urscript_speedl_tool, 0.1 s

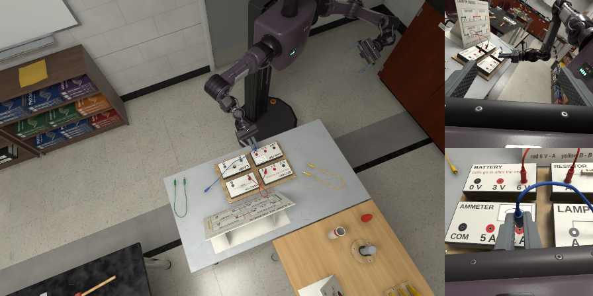R 71 1331 627, 40 55 -74, -88 1 -48, 11. L 570 1046 949, -83 7 -55, -52 -43 74, 110. Base. Camera 1437, -7 90 43, 100 8 0

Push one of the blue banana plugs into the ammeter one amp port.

speedl(in_tool([0.002, -0.005, 0.022, 0.09, 0.07, -0.04]), a=5) # right
rq_move(255) # right
speedl(in_tool([0.000, 0.000, 0.000, 0.00, 0.00, 0.00]), a=5) # left
rq_move(0) # left
set_base([0.000, 0.000, 0.00])
